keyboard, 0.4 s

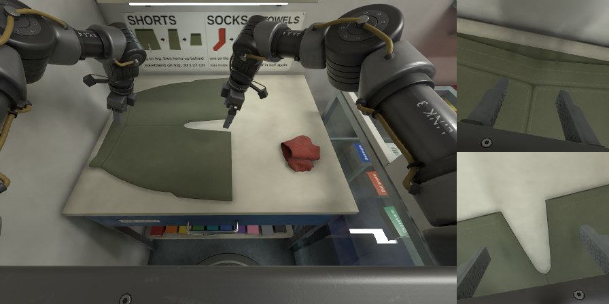R -5 489 524, -29 96 2, -2 1 -100, 110. L -396 496 524, -42 91 1, 3 1 100, 60. Base. Head 0 54. Camera 702, 0 81 58, 100 0 0

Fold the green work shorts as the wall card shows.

R> a16 f32 w5 j1 L> a15 f27 w5 q1
